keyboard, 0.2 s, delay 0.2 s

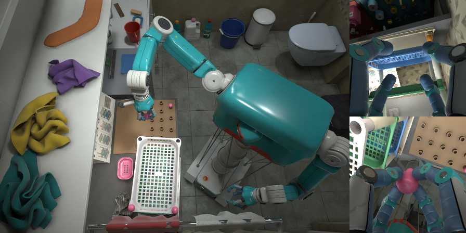R -111 889 414, 5 98 -20, 47 15 87, 21, tips 0 -17 122, 16 0 122, 0 17 122, -18 0 122. L 288 1116 98, -65 76 1, 39 34 -85, 50, tips 0 32 123, 32 0 123, 0 -32 123, -32 0 123. Base. Camera 1316, 1 91 42, 100 -1 0

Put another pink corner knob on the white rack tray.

R> a8 f3 s32 e5 x15
